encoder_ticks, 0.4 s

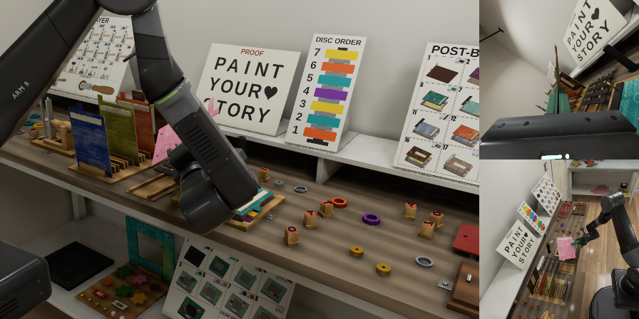R joints 55 57 89 90 102 86, 475 -216 152, 73 66 18, 53 -38 -76, 1. Torso joints 458. Base. Camera -243 -716 462, 82 43 -37, 47 -88 2
2676,2694,3060,3070,3214,3022,1,458,0,0,2048

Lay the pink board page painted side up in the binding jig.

2761,2675,3152,3154,3118,3202,0,458,0,0,2048
